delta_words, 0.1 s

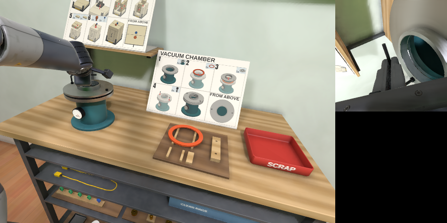R -299 221 652, -28 48 83, 13 88 -46, 4. Base. Camera 405, 4 48 88, 100 -8 0

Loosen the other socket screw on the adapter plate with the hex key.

R left 1 down 1 away 2 ccw 3 close 4 B500500500
